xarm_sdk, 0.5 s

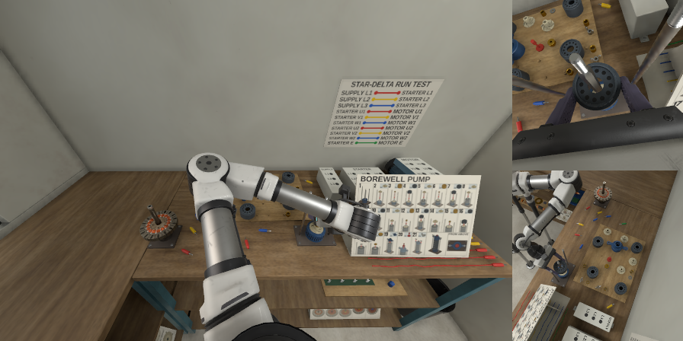R 692 -112 135, 66 18 -73, 25 -97 -1, 69. Base. Camera 255 21 624, 78 19 -59, 24 -97 0
arm.set_servo_cartesian([692.3, -111.5, 134.9, -179.1, -43.4, 13.7])
arm.set_gripper_position(533)
base.move(0.0, 0.0, 0.0)

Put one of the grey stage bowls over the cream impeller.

arm.set_servo_cartesian([691.9, -111.8, 70.8, -179.3, -43.4, 13.7])
arm.set_gripper_position(431)
base.move(-0.2, -0.1, 0.0)
